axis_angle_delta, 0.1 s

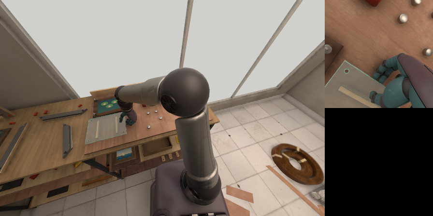R 392 368 40, -16 66 -73, 18 -71 -68, 24, tips 15 27 124, 24 66 125, 6 66 125, -10 40 66, -22 39 59. Base. Camera 18 151 609, 64 -3 -77, -5 -100 0

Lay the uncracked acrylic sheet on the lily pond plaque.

position: -0.2 1.1 0.1; rotation: 0.98 0.20 0.00 2.2; gripper: 2.4; thumb: 0.0 0.0 0.0; index: 0.0 0.0 0.0; middle: 0.0 0.1 0.1; ring: 0.0 0.0 0.0; little: 0.1 0.0 -0.1
base: 0.0 0.0 0.0
